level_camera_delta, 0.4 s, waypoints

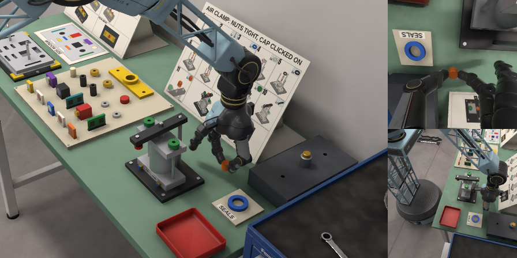R 117 924 1117, -1 100 0, -60 0 80, 18, tips 0 -20 175, 30 100 174, 0 21 177, -30 100 174. Base. Camera 981, 2 60 80, 100 -4 0

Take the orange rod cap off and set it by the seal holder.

R500512500500500499486t500506498i500499501m500489496r500499501 B500500500
